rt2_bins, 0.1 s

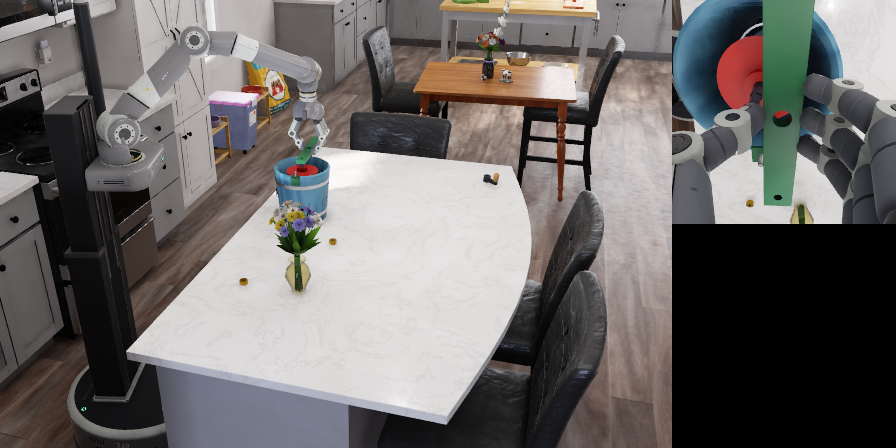R 682 222 286, 0 0 -100, 99 -16 0, 28, tips 0 -28 175, 30 24 178, 0 24 178, -30 24 178. Base. Camera 918 -2247 1234, -5 89 -46, 100 5 -1

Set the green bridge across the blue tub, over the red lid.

0 122 129 125 130 128 131 233 128 128 128 128 128 128 128 128 128 128 128 128 128 128 128
